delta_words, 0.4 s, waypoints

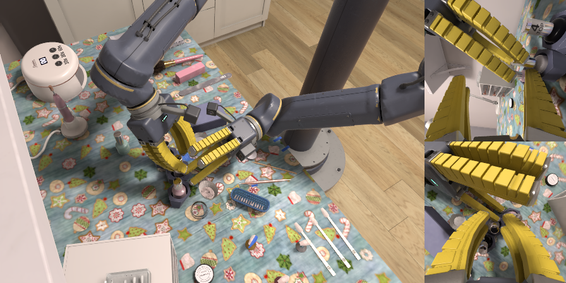R -53 570 339, 40 89 -21, -45 -1 -89, 25. L -36 548 304, -78 -2 -63, -18 97 19, 105. Camera 646, 1 83 56, 100 -2 0

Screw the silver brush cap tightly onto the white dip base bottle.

R right 3 away 3 tipaway 2 ccw 20 tipleft 3 close 14 L right 1 down 9 away 2 tipright 1 open 4
